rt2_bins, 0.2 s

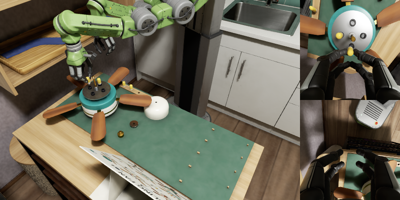R 463 -156 138, 0 0 -100, -45 89 0, 31, tips 18 -24 146, 18 23 146, -18 23 146, -18 -23 146. L 681 67 188, -1 0 -100, 80 60 0, 10, tips 18 13 146, 18 -13 146, -18 -5 145, -18 6 145. Base. Camera 888 878 786, -41 -59 -69, -81 59 -3

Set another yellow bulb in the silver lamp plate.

0 128 128 128 128 128 128 192 128 128 128 128 128 128 128 128 128 128 128 128 129 129 127 128 129 128 255 128 128 128 128 128 128 128 128 128 128 128 128 128 128 128
